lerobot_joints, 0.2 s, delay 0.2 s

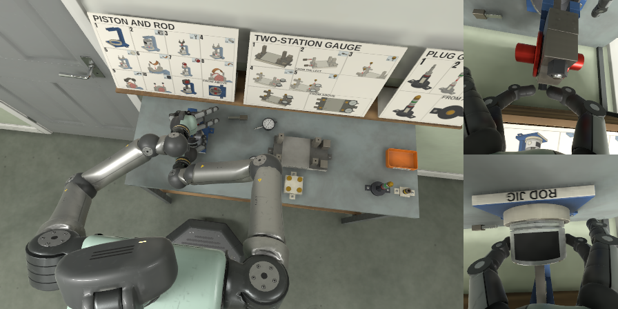R joints 64 5 -121 87 -5 -82 36, 562 60 56, 87 -1 -50, 0 100 0, 77, tips 0 -52 145, 23 78 145, 0 43 145, -23 77 145. L joints 33 23 -50 114 -29 -87 -2, 600 52 221, 75 2 -66, -6 100 -5, 15, tips 0 17 129, 23 -102 130, 0 -15 131, -23 -101 131. Torso joints 849. Base. Camera 156 -157 1307, 27 3 -96, 12 -99 0
{"right_j1.pos": 63.9, "right_j2.pos": 4.6, "right_j3.pos": -121.4, "right_j4.pos": 87.4, "right_j5.pos": -4.7, "right_j6.pos": -81.9, "right_j7.pos": 35.8, "right_grip.pos": 61, "right_thumb_x.pos": 0.0, "right_thumb_y.pos": -52.0, "right_thumb_z.pos": 144.9, "right_index_x.pos": 23.0, "right_index_y.pos": 77.8, "right_index_z.pos": 145.3, "right_middle_x.pos": 0.0, "right_middle_y.pos": 42.8, "right_middle_z.pos": 144.9, "right_ring_x.pos": -23.0, "right_ring_y.pos": 77.3, "right_ring_z.pos": 145.2, "left_j1.pos": 33.2, "left_j2.pos": 23.0, "left_j3.pos": -50.4, "left_j4.pos": 114.3, "left_j5.pos": -29.1, "left_j6.pos": -87.2, "left_j7.pos": -2.4, "left_grip.pos": 12, "left_thumb_x.pos": 0.0, "left_thumb_y.pos": 17.4, "left_thumb_z.pos": 129.4, "left_index_x.pos": 23.0, "left_index_y.pos": -102.1, "left_index_z.pos": 129.5, "left_middle_x.pos": 0.0, "left_middle_y.pos": -14.9, "left_middle_z.pos": 130.8, "left_ring_x.pos": -23.0, "left_ring_y.pos": -100.6, "left_ring_z.pos": 131.0, "t1.pos": 848.7, "forward.pos": 0.0, "left.pos": 0.0, "turn_left.pos": 0.0}

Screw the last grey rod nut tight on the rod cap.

{"right_j1.pos": 64.0, "right_j2.pos": 4.7, "right_j3.pos": -121.4, "right_j4.pos": 87.7, "right_j5.pos": -4.7, "right_j6.pos": -82.1, "right_j7.pos": 35.9, "right_grip.pos": 49, "right_thumb_x.pos": 0.0, "right_thumb_y.pos": -37.7, "right_thumb_z.pos": 144.2, "right_index_x.pos": 23.0, "right_index_y.pos": 78.4, "right_index_z.pos": 145.0, "right_middle_x.pos": 0.0, "right_middle_y.pos": 22.7, "right_middle_z.pos": 141.5, "right_ring_x.pos": -23.0, "right_ring_y.pos": 78.0, "right_ring_z.pos": 145.3, "left_j1.pos": 35.8, "left_j2.pos": 22.4, "left_j3.pos": -54.1, "left_j4.pos": 113.2, "left_j5.pos": -26.8, "left_j6.pos": -91.2, "left_j7.pos": 0.8, "left_grip.pos": 11, "left_thumb_x.pos": 0.0, "left_thumb_y.pos": 16.6, "left_thumb_z.pos": 129.0, "left_index_x.pos": 23.0, "left_index_y.pos": -102.6, "left_index_z.pos": 129.8, "left_middle_x.pos": 0.0, "left_middle_y.pos": -14.8, "left_middle_z.pos": 130.8, "left_ring_x.pos": -23.0, "left_ring_y.pos": -102.1, "left_ring_z.pos": 129.8, "t1.pos": 848.7, "forward.pos": 0.0, "left.pos": 0.0, "turn_left.pos": 0.0}
